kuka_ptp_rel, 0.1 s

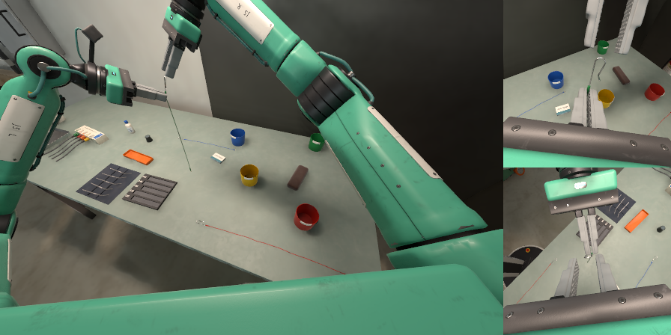R joints 97 -5 -56 52 -79 96 126, 633 173 1354, -18 55 -82, 90 43 10, 26. L joints 60 51 -31 106 -82 70 -22, 627 215 1288, 41 -76 -50, -90 -43 -7, 3. Torso joints 724. Base. Camera 135 -4 1513, 66 -5 -75, -8 -100 0

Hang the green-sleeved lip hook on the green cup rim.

R: PTP_REL {A1 -0.52, A2 -0.01, A3 -0.25, A4 0.57, A5 -0.19, A6 -0.49, A7 0.21}
L: PTP_REL {A1 0.07, A2 -0.07, A3 -0.06, A4 0.00, A5 -0.08, A6 0.02, A7 0.08}
L: GRIP(4.0)
